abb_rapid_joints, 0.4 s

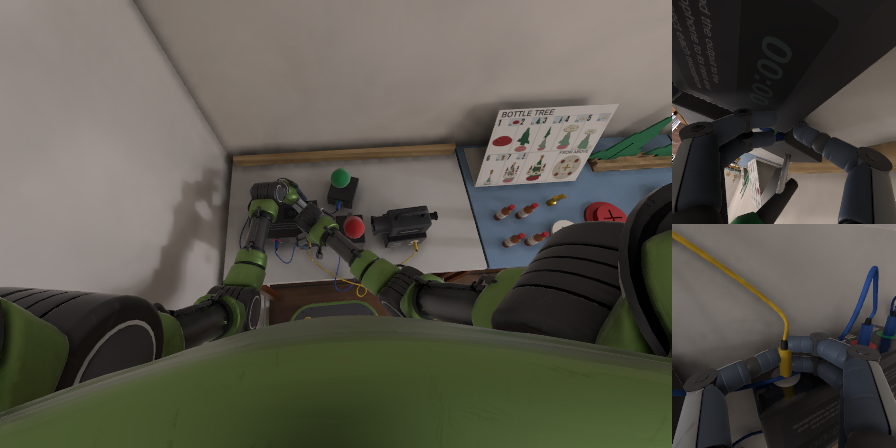R joints -40 7 69 -11 -87 -48, 387 68 29, -1 41 -91, 1 91 41, 4, tips 0 -10 127, 12 10 130, -12 11 130. L joints -9 5 75 11 -42 -146, 536 61 77, -1 -54 -84, 94 29 -20, 16, tips 0 18 130, 12 -15 130, -12 -15 131. Torso joints 784. Base. Camera 83 -4 984, 37 -3 -93, -9 -100 0
T_ROB_R: MoveAbsJ [-39.9,7.0,69.4,-11.5,-87.4,-48.3], vmax, fine, tool0;
T_ROB_R: g_MoveTo 3.9;
T_ROB_R: Set_thumb [0.0,-10.3,127.2];
T_ROB_R: Set_index [11.5,10.2,129.9];
T_ROB_R: Set_middle [-11.5,11.1,130.1];
T_ROB_L: MoveAbsJ [-8.9,4.8,75.1,11.2,-42.0,-145.9], vmax, fine, tool0;
T_ROB_L: g_MoveTo 15.9;
T_ROB_L: Set_thumb [0.0,18.0,130.1];
T_ROB_L: Set_index [11.5,-15.0,130.4];
T_ROB_L: Set_middle [-11.5,-15.0,130.7];
Set_torso [783.8];
Set_base [0.0,0.0,0.0];

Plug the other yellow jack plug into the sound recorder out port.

T_ROB_R: MoveAbsJ [-38.7,8.9,67.5,-11.8,-87.1,-49.5], vmax, fine, tool0;
T_ROB_R: g_MoveTo 0.0;
T_ROB_R: Set_thumb [0.0,8.5,113.0];
T_ROB_R: Set_index [11.5,-5.9,120.2];
T_ROB_R: Set_middle [-11.5,-4.8,119.8];
T_ROB_L: MoveAbsJ [-9.2,4.9,73.4,11.5,-42.1,-145.8], vmax, fine, tool0;
T_ROB_L: g_MoveTo 14.9;
T_ROB_L: Set_thumb [0.0,17.4,132.7];
T_ROB_L: Set_index [11.5,-15.0,131.2];
T_ROB_L: Set_middle [-11.5,-15.3,130.9];
Set_base [0.0,-0.1,0.0];
